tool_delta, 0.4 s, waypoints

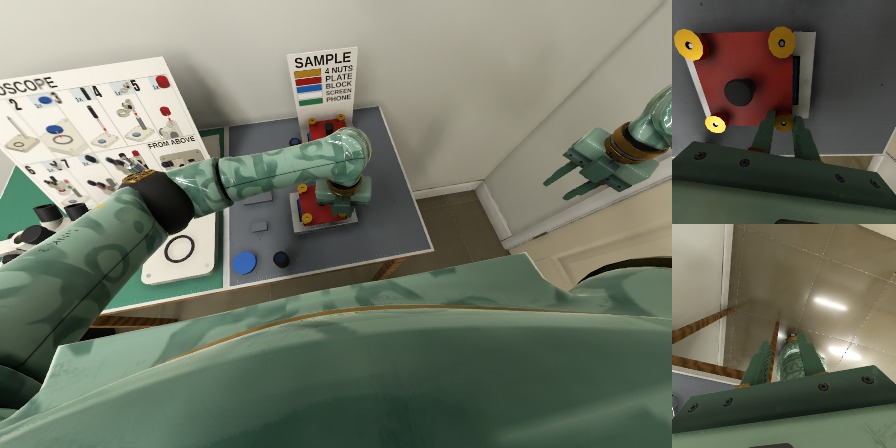R 497 435 279, 0 100 1, 65 1 -76, 37. L 15 513 259, 0 100 0, 100 0 -6, 25. Base. Camera 574, 0 92 40, 100 0 0

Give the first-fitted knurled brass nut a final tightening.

R500500500 L500500500500500539475 B500500500
